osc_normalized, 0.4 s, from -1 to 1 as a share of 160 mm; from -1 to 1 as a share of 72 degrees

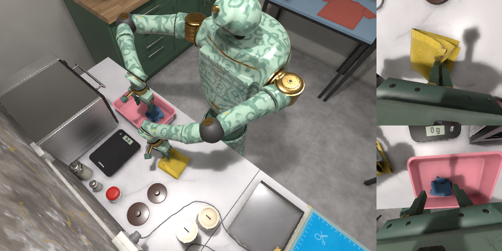R 435 -224 161, 3 -1 -100, 27 -96 2, 65. L 497 12 39, -9 36 -93, 23 -90 -37, 5. Base. Camera 683 367 1026, -33 -36 -87, -74 68 0

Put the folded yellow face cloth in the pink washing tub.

[0.000, 0.000, 0.000, 0.000, 0.000, 0.000, -0.19, 0.014, -0.091, -0.004, 0.001, 0.000, 0.002, 0.46, 0.000, 0.000, 0.000]
